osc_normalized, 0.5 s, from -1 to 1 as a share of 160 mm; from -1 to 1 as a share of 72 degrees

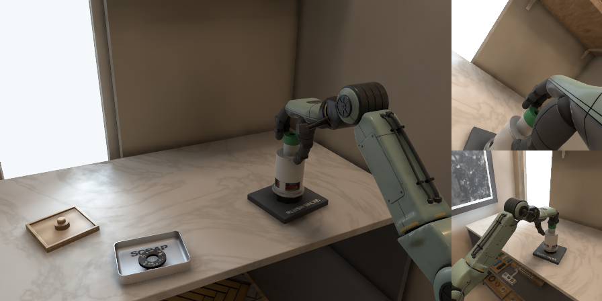R 618 5 170, 40 -2 -92, 92 -4 40, 64, tips 19 16 149, 31 96 150, 9 102 150, -13 48 79. Base. Camera -132 484 550, 84 -35 -41, -38 -92 1

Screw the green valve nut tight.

[0.062, -0.049, 0.059, -0.062, 0.174, 0.350, -0.08, 0.000, 0.000, 0.000, 0.000, 0.000, 0.000, -0.003, -0.014, 0.001, 0.000, 0.000, 0.000, 0.001, 0.000, -0.001]
